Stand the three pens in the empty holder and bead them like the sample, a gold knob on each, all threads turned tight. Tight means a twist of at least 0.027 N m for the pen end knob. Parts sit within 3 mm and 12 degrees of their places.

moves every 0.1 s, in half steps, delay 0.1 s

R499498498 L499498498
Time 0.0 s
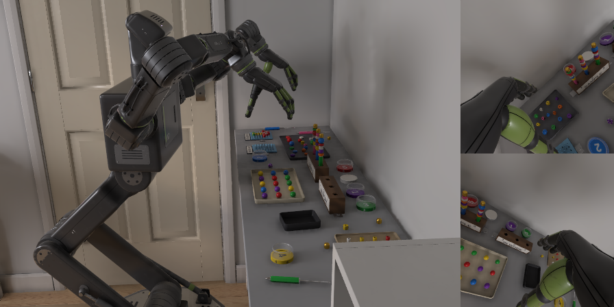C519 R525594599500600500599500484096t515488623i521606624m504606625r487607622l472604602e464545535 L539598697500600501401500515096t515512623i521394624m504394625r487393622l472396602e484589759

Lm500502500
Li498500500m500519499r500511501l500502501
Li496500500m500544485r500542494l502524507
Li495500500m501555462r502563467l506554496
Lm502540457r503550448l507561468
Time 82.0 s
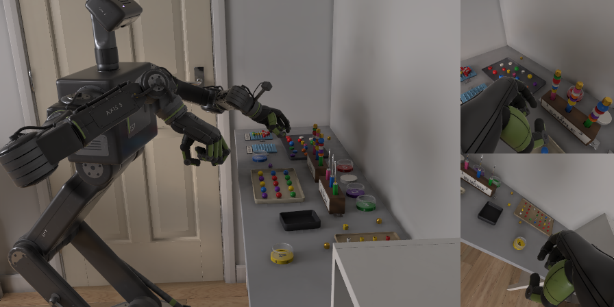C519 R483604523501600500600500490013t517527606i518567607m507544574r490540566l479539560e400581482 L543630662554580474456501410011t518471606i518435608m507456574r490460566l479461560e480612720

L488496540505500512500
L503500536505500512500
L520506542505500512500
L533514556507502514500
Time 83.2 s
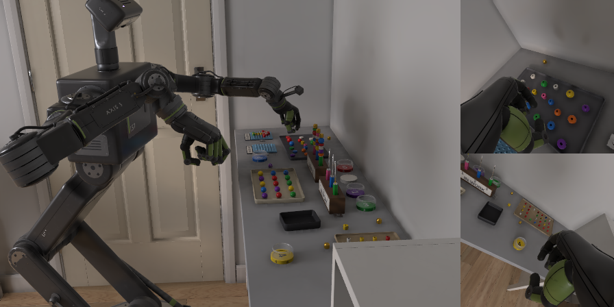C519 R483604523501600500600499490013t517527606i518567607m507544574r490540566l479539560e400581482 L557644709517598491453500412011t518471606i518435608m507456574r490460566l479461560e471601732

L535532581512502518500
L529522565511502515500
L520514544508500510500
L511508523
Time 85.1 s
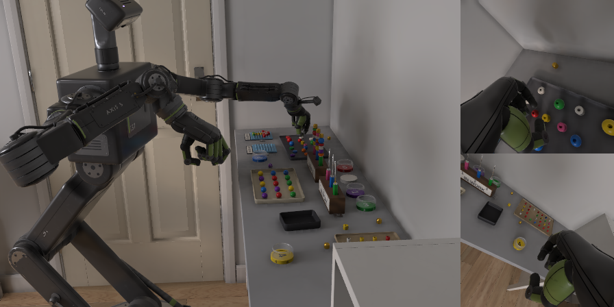C519 R483604523501600500600499490013t517527606i518567607m507544574r490540566l479539560e400581482 L567655729500600500452500412011t518471606i518435608m507456574r490460566l479461560e479604725

L499526498
L498516500
L498510500
L498510500
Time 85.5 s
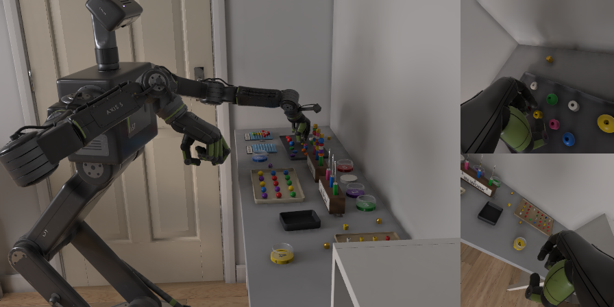C519 R483604523501600500600500490013t517527606i518567607m507544574r490540566l479539560e400581482 L567661729500600500452500412011t518471606i518435608m507456574r490460566l479461560e479607724

hold
hold
hold
L498500500
L498502500
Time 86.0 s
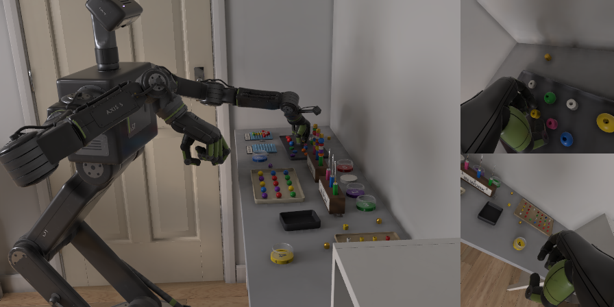C519 R483604523501600500600499490013t517527606i518567607m507544574r490540566l479539560e400581482 L567663729500600500452500412011t518471606i518435608m507456574r490460566l479461560e479607723

hold
hold
hold
L498500500
L498502500
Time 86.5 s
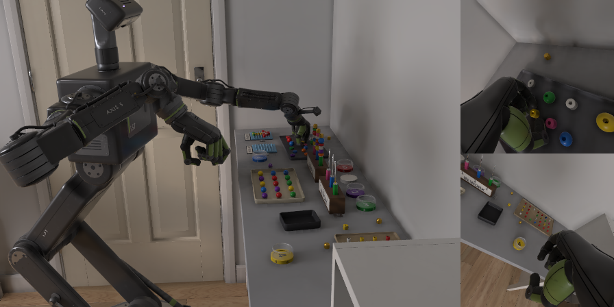C519 R483604523501600500600499490013t517527606i518567607m507544574r490540566l479539560e400581482 L567664729500600500452500412011t518471606i518435608m507456574r490460566l479461560e479608723

hold
hold
L498504500i499499501
L498506500
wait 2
L498500500
L498496501i499498501
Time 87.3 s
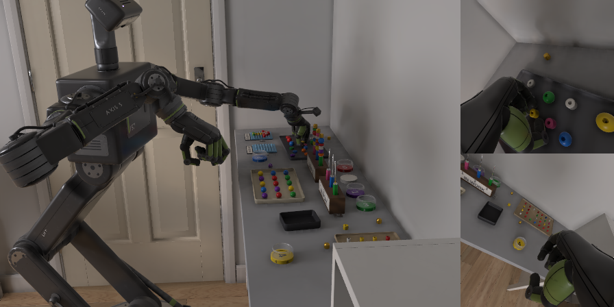C519 R483604523501600500600499490013t517527606i518567607m507544574r490540566l479539560e400581482 L567664729501600500452500412011t517471606i518435607m507456574r490460566l479461560e479608723

L497496503
L496496507
hold
L498498501
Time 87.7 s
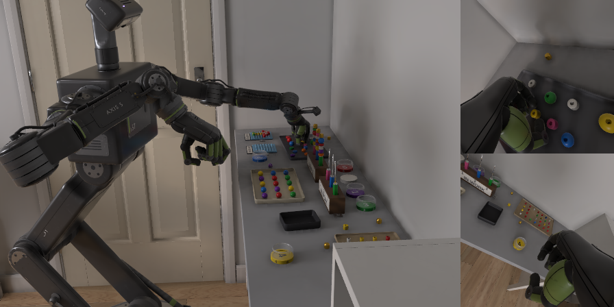C519 R483604523501600500600500490013t517527606i518567607m507544574r490540566l479539560e400581482 L567664730500600500452500412011t517471606i517434608m507456574r490460566l479461560e479607723

Lt500495500i500505500
Li501505500
Li501505500
Li501505500
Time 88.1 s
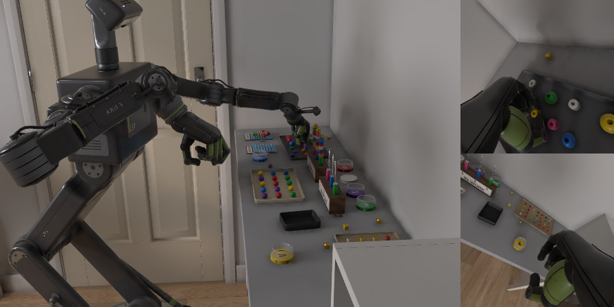C519 R483604523501600500600499490013t517527606i518567607m507544574r490540566l479539560e400581482 L567664730500600500452500412005t517467606i518438608m507456574r490460566l479461560e479607723

Li500505500
Lt500503500i500501500
Lt500502499i500500499m500500499r500500499l500500499
Lt500499499i500502499m500500498r500500498l500500498
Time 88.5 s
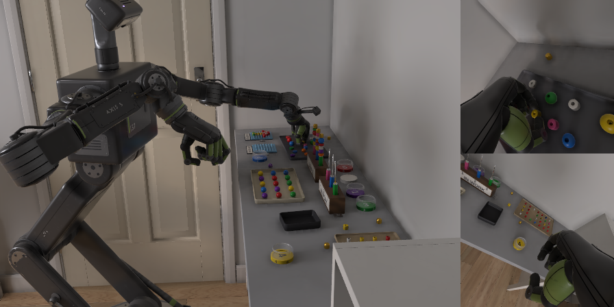C519 R483604523501600500600499490013t517527606i518567607m507544574r490540566l479539560e400581482 L567664730500600500452500412005t517468607i518441608m507456574r490460566l479461560e479607723

Lm500500497r500500497l500500497
hold
hold
L498488500m500500499r500499499
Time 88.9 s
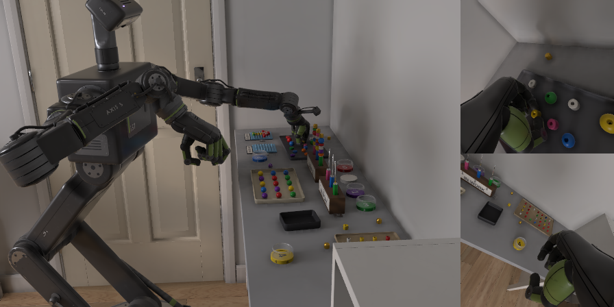C519 R483604523501600500600499490013t517527606i518567607m507544574r490540566l479539560e400581482 L567664730500600500452500412004t517467606i518441608m507456571r490460563l478461557e479607723

L498474500
L498452500
L499436496
L500426477500504500500e504472507
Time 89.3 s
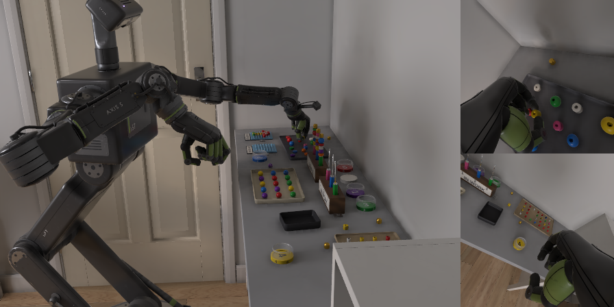C519 R483604523500600500600500490013t517527606i518567607m507544574r490540566l479539560e400581482 L567657730500600500452500412004t517467606i518441608m507456570r490459562l478461557e478606724

L499422454500506500500
L501426432500508500500
L501434416500512500500
L501438407500514500500
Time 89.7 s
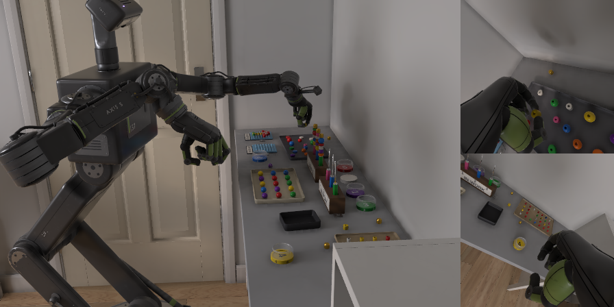C519 R483604523501600500600499490013t517527606i518567607m507544574r490540566l479539560e400581482 L567641718501600500448500415004t517467606i518441608m507456570r490459562l478461557e480601724

L503438408500514502500
L503438410500512502500
L500440411500512500500
L501440407500512500500e537482460
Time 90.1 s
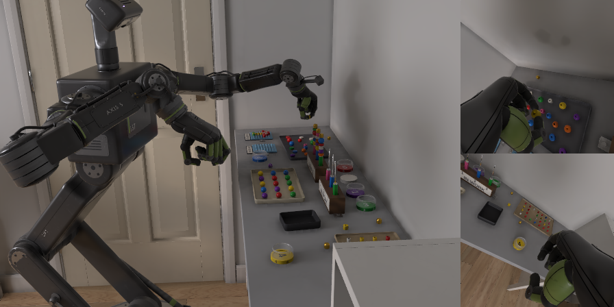C519 R483604523500600500600500490013t517527606i518567607m507544574r490540566l479539560e400581482 L567627698500600500439500420004t517467606i518441608m507456570r490459562l478461557e487600718

L501442407500512500500
L502448403500514500500
L503458402500514500500
L503472400500512500500
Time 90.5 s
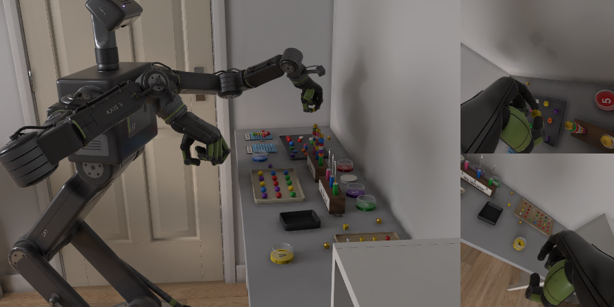C519 R483604523501600500600499490013t517527606i518567607m507544574r490540566l479539560e400581482 L568616676500600500432501427004t517467606i518441608m507456570r490459562l478461557e496596708

L502486395500512500500
L502494395498512500500
L501500393498512500500e526492432
L501506393500514500500
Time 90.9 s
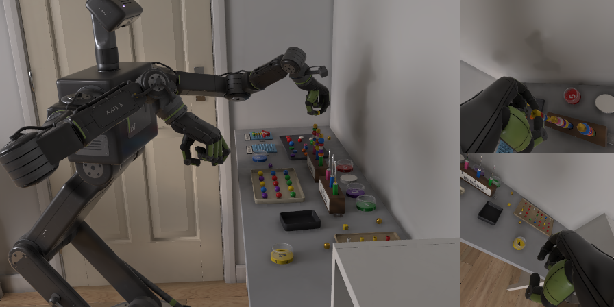C519 R483604522501600500600500490013t517527606i518567607m507544574r490540566l479539560e400581482 L568613653500600500425500434004t517467606i518441608m507456570r490459562l478461557e503595693

L502510395500514500500
L502516395498512500500
L502520397498512500500
L502522405500512498500
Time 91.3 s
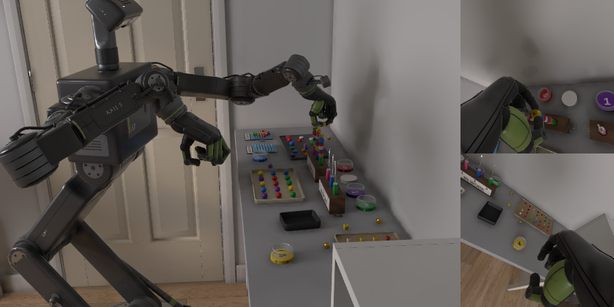C519 R483604522501600500600499490013t517527606i518567607m507544574r490540566l479539560e400581482 L569616629500600500419500441004t517467606i518441608m507456570r490459562l478461557e507595676

L501518418500510498500
L501514440498508500500
L499508465
L500502485
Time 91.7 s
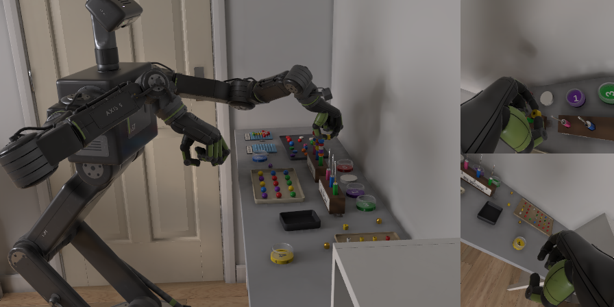C519 R483604522501600500600499490013t517527606i518567607m507544574r490540566l479539560e400581482 L569620612500600500415500447004t517467606i518441608m507456570r490459562l478461557e507595662

hold
L499498504
hold
hold
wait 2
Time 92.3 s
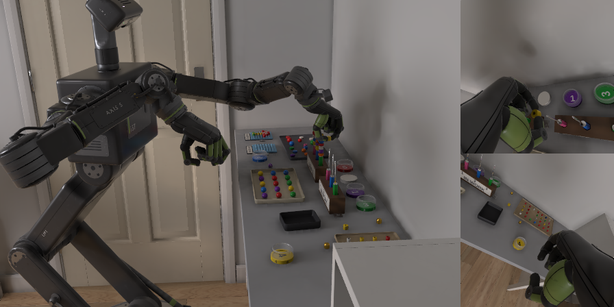C519 R483604522501600500600499490013t517527606i518567607m507544574r490540566l479539560e400581482 L569620611501600500415501447004t517467606i518441608m507456570r490459562l478461557e507595660

L499498506
hold
L497500503500502500500
hold
hold
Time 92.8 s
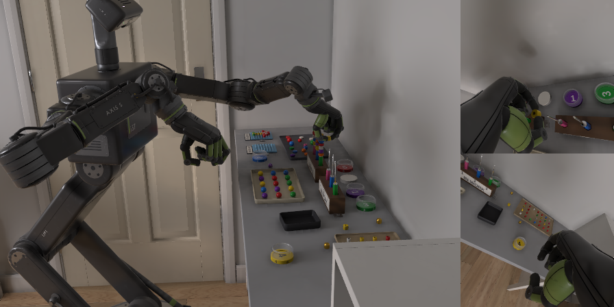C519 R483604522501600500600499490013t517527606i518567607m507544574r490540566l479539560e400581482 L569620611501600500415501448004t517467606i518441608m507456570r490459562l478461557e507595661

L500502500
L502510499
L503514497
L503512497e500500494
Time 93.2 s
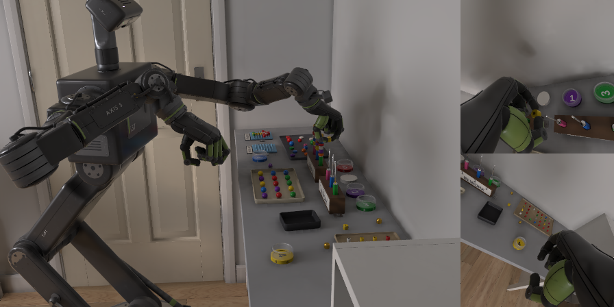C519 R483604522501600500600499490013t517527606i518567607m507544574r490540566l479539560e400581482 L569622611501600500415501448004t517467606i518441608m507456570r490459562l478461557e507596660

L500512498e500498498
L498512501
L499510504
L499508504
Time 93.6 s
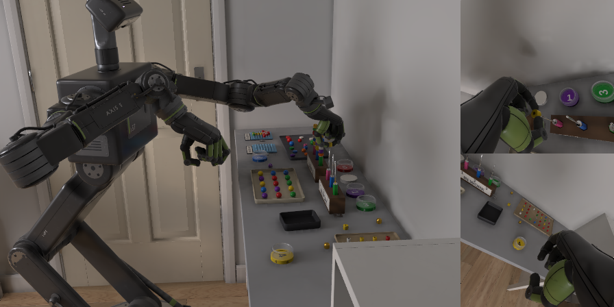C519 R483604522501600500600499490013t517527606i518567607m507544574r490540566l479539560e400581482 L570625610501600500415501448004t517467606i518441608m507456570r490459562l478461557e507596660

L499506506
L500506508
L499506506
L497506503
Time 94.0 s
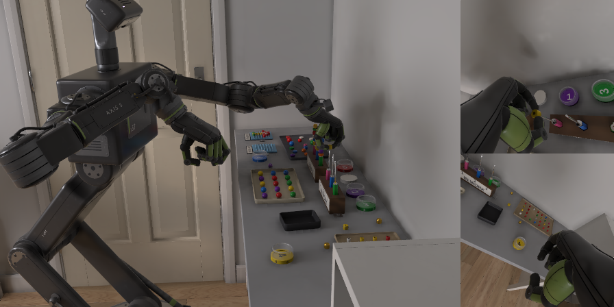C519 R483604522501600500600499490013t517527606i518567607m507544574r490540566l479539560e400581482 L570627611501600500415501448004t517467606i518441608m507456570r490459562l478461557e506598661

L497512503
L497520503
L498522501
L500520502
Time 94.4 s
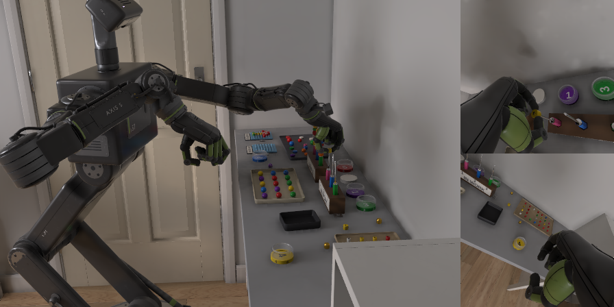C519 R483604522501600500600499490013t517527606i518567607m507544574r490540566l479539560e400581482 L570631611501600500415501448004t517467606i518441608m507456570r490459562l478461557e506600661

L498512501
L498502501
hold
hold
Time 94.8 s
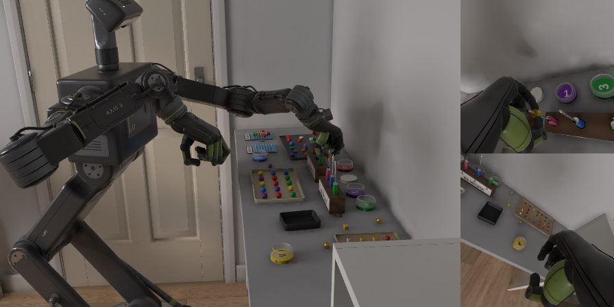C519 R483604522501600500600499490013t517527606i518567607m507544574r490540566l479539560e400581482 L570634611501600500415501448004t517467606i518441608m507456570r490459562l478461557e506601661

Li500502499
Li500501499
Lt500501500i500499500
Lt500503501i500497500
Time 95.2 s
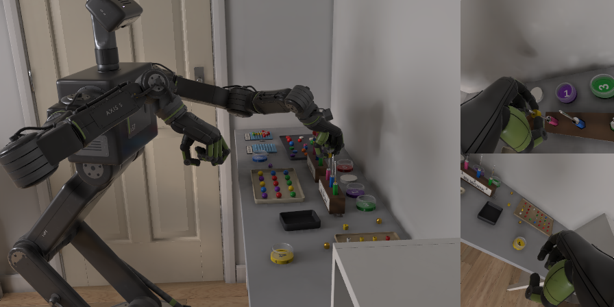C519 R483604522501600500600499490013t517527606i518567607m507544574r490540566l479539560e400581482 L570634611501600500415501448004t517467606i518441608m507456570r490459562l478461557e506601661

Lt500503501
Lt500502500
Lt500500499i499498500m500500502r500500502l500500501
L500488502m500500503l500500502
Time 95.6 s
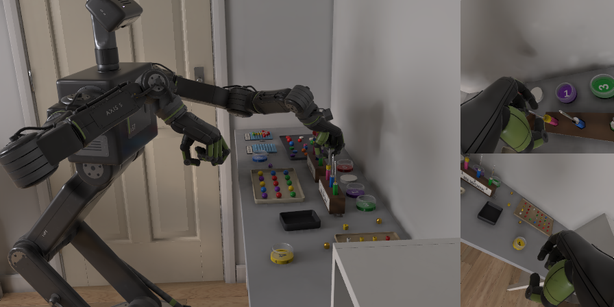C519 R483604522501600500600499490013t517527606i518567607m507544574r490540566l479539560e400581482 L570634611501600500415501448008t517470607i518438608m507456570r490459562l478461557e506601661

L500470502t500499500
L497450503r500500502
L496434507t500501500i500499500m499500501l501500501
L490440524500502500500r500501501
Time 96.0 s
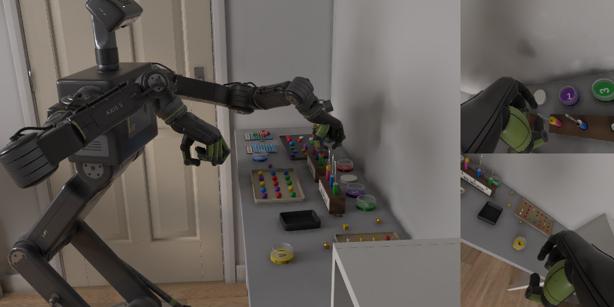C519 R483604522501600500600499490013t517527606i518567607m507544574r490540566l479539560e400581482 L570626611501600500415501448008t517469606i518437608m507456573r490459565l478461559e506598661

L478460546500506500500
L467478570500510500500
L461492589500512500500e489516600
L456498600500512500500e480514610
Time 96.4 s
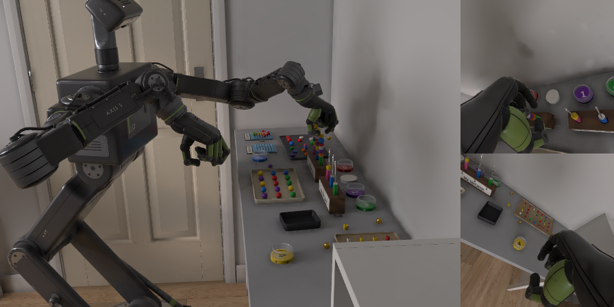C519 R483604522501600500600499490013t517527606i518567607m507544574r490540566l479539560e400581482 L565618622501600500412501453010t517470606i518436608m506456574r490460566l479461559e507597671

L451498603500512502500
L452498599500512502500
L452498599500514502500
L454500591500512502500
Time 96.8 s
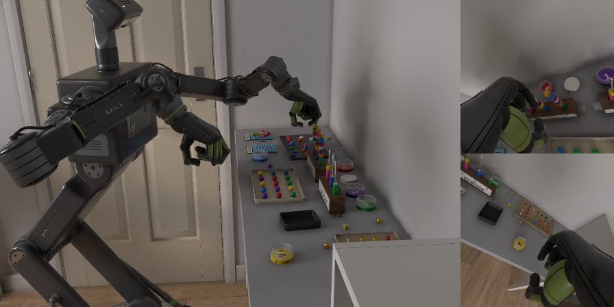C519 R483604522501600500600499490013t517527606i518567607m507544574r490540566l479539560e400581482 L555618645501600500408501462010t517470606i518436608m506456574r490460566l479461559e501600696

L458498576500510500500
L469498556502508500500
L482498539500508502500
L498504532500506502500
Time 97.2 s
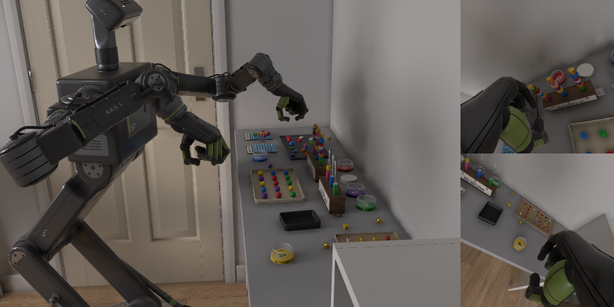C519 R483604523501600500600499490013t517527606i518567607m507544574r490540566l479539560e400581482 L547618660501600500405501469010t517470606i518436608m506456574r490460566l479461559e490601714

L513510536500506500500
L522524549500508500500
L528538567500510500500e457492545
L529548582500512500500
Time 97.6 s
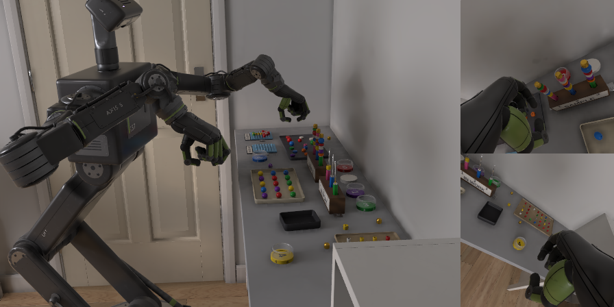C519 R483604522501600500600500490013t517527606i518567607m507544574r490540566l479539560e400581482 L551623669500600500403500474010t517470606i518436608m506456574r490460566l479461559e485600721

L529552588500512500500
L529556588500512498500
L529556586499512498500
L529554588500512498500
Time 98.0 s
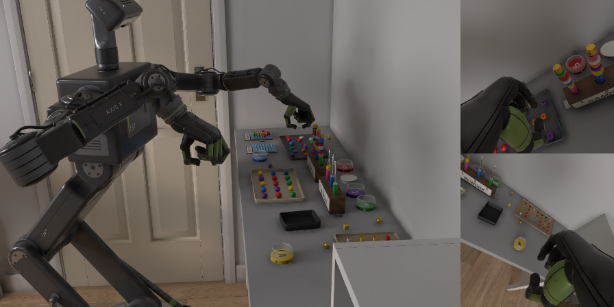C519 R483604523501600500600499490013t517527606i518567607m507544574r490540566l479539560e400581482 L558635688500600500401500484010t517470606i518436608m506456574r490460566l479461559e474599730

L529554588500512498500
L526552583500512500500
L524546576500512500500
L519536561500510498500
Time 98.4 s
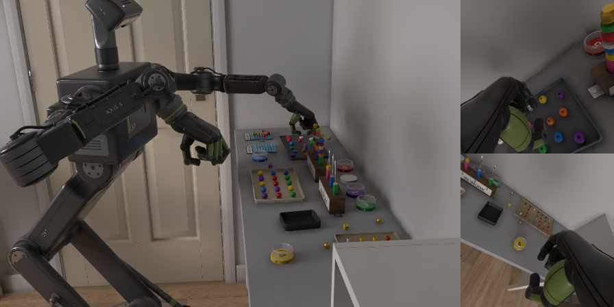C519 R483604523501600500600499490013t517527606i518567607m507544574r490540566l479539560e400581482 L565648707499600500400499493010t517470606i518436608m506456574r490460566l479461559e469598733

L512524540
L507512522500502498500
hold
L498498500
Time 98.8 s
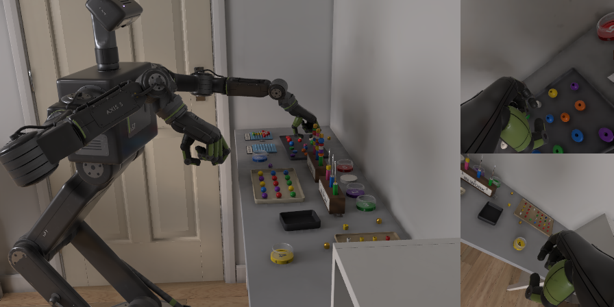C519 R483604523501600500600499490013t517527606i518567607m507544574r490540566l479539560e400581482 L568653715500600500400500497010t517470606i518436608m506456574r490460566l479461559e469600733

hold
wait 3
L497496495
hold
hold
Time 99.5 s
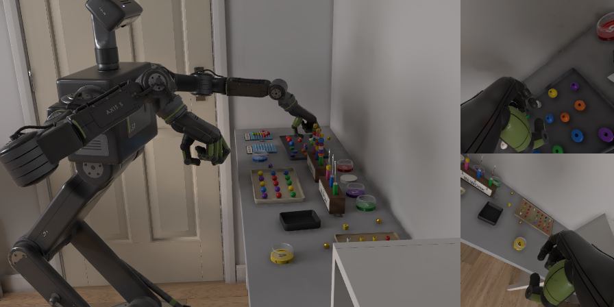C519 R483604523501600500600499490013t517527606i518567607m507544574r490540566l479539560e400581482 L568653714500600500400500497010t517470606i518436608m506456574r490460566l479461559e469600733

L498500500
L498514500500494500500
L499528498500488500500
L499538498500488500500
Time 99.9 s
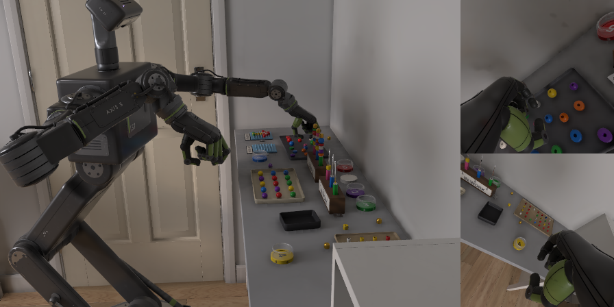C519 R483604523501600500600499490013t517527606i518567607m507544574r490540566l479539560e400581482 L568654714500600500400500495010t517470606i518436608m506456574r490460566l479461559e469600733

L498538500500492500500
L498530500
L498520500
L498508500
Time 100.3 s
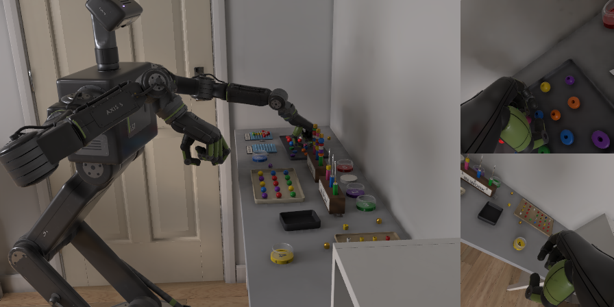C519 R483604523501600500600499490013t517527606i518567607m507544574r490540566l479539560e400581482 L568662714500600500401500489010t517470606i518436608m506456574r490460566l479461559e470604732

hold
hold
Lt500495500i500505500
hold
Li500505500
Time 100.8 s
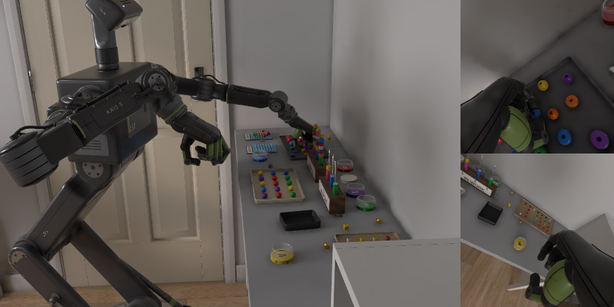C519 R483604523501600500600499490013t517527606i518567607m507544574r490540566l479539560e400581482 L568664714500600500401500489008t517470606i518437608m506456574r490460566l479461559e470604731

Lt500501500i500501499
Li500502498m500500499r500500499l500500499
Lm500500498r500499498l500500498
Lt500499499m500500498
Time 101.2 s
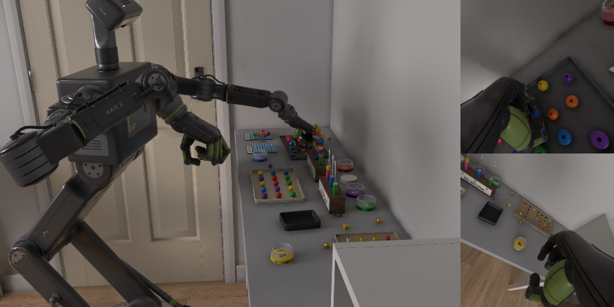C519 R483604523501600500600499490013t517527606i518567607m507544574r490540566l479539560e400581482 L568664714500600500401500489006t517468607i518440608m506457573r491460565l479461559e470604731

Li500501500m500500498r499499498
Ll500500499
hold
Li500502500
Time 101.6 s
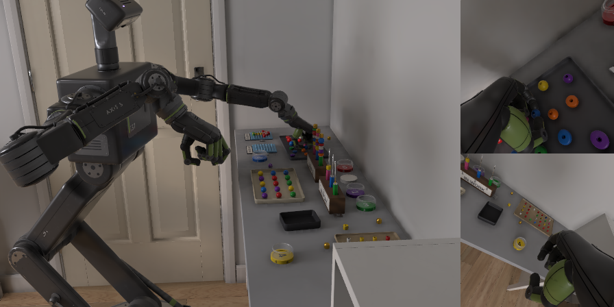C519 R483604523501600500600499490013t517527606i518567607m507544574r490540566l479539560e400581482 L568664714500600500401500489005t517468606i518440608m506456571r490459563l479461557e470604731

L498492500
L498480500
L498462500
L499444498
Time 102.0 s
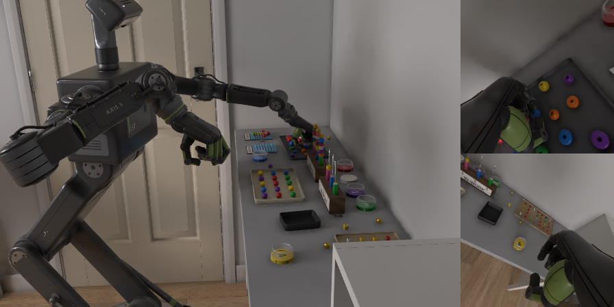C519 R483604523501600500600499490013t517527606i518567607m507544574r490540566l479539560e400581482 L568662714500600500401500489005t517468606i518440608m506457571r490459563l479461557e470604732

L500430485e505474505
L499420463
L501418440
L502428422
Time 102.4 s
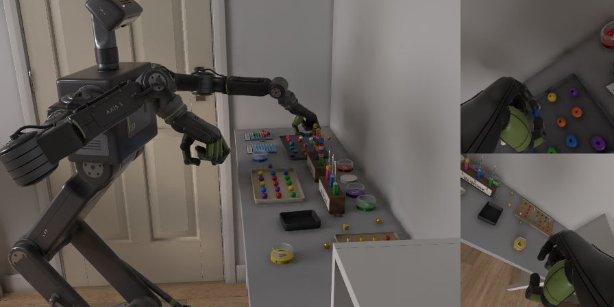C519 R483604523501600500600499490013t517527606i518567607m507544574r490540566l479539560e400581482 L568648710500600500401500489005t517468606i518440608m506457571r490459563l479461557e470599733

L502432414501500502500
L502434412
L502434412
L502432412
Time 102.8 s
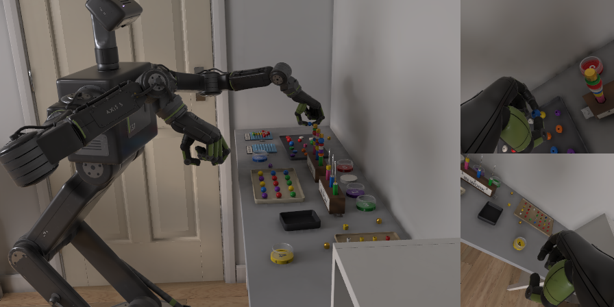C519 R483604523501600500600500490013t517527606i518567607m507544574r490540566l479539560e400581482 L568632692499600501401500489005t517468606i518440608m506457571r490459563l479461557e478599727

L502436414
L501440418
L501450432e543484455
L500468451500500502500e529484468
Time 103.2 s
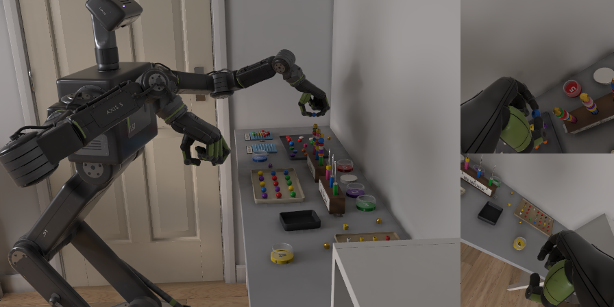C519 R483604523500600500600500490013t517527606i518567607m507544574r490540566l479539560e400581482 L568618673500600501401500489005t517468606i518440608m506457571r490459563l479461557e489598716

L499482456
L500494452
L502504436
L503510416
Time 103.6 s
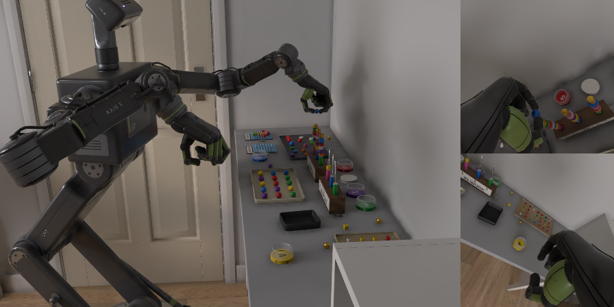C519 R483604523501600500600499490013t517527606i518567607m507544574r490540566l479539560e400581482 L569614662499600501401499489005t517468606i518440608m506457571r490459563l479461557e495596709

L503512402502500500500
L501514393
L500514395
L501514393
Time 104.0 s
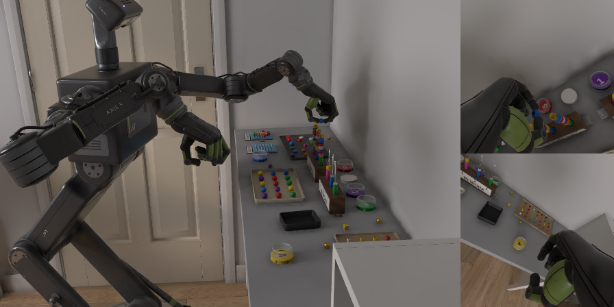C519 R483604522501600500600500490013t517527606i518567607m507544574r490540566l479539560e400581482 L569617641498600502401498489005t517468606i518440608m506457571r490459563l479461557e502598694

L501512399500500500500e521494419
L501512407e516492422
L501508426e511492435
L501504449
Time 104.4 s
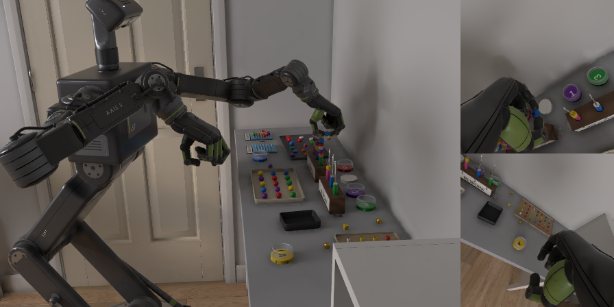C519 R483604522501600500600499490013t517527606i518567607m507544574r490540566l479539560e400581482 L570620618498600502401498489005t517468606i518440608m506457571r490459563l479461557e506597676

L501502473
L498500491
hold
hold
